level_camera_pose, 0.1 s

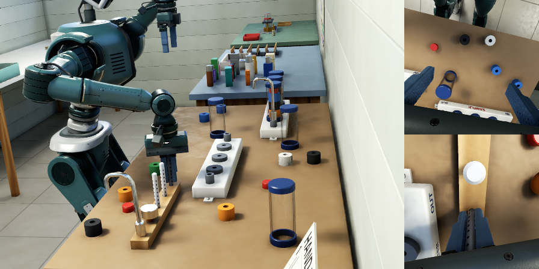R -127 542 1355, 1 100 1, -100 1 -8, 11. L -135 271 1917, 0 100 0, 18 0 98, 110. Base. Camera 588, -2 30 95, 100 8 0
R468636589501600501400501492011 L466568729500600500518500598110 B500500500

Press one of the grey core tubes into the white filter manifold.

R469629589501600501400501492000
